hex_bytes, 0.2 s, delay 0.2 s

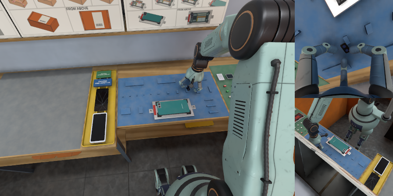R 246 649 485, 0 100 0, -60 0 80, 32, tips 0 -24 132, 20 12 132, -21 12 133. Base. Camera 1488, 0 85 53, 100 0 0

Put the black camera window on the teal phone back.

8027FE83F8098087ECC5F800800800800800800800800800800800800
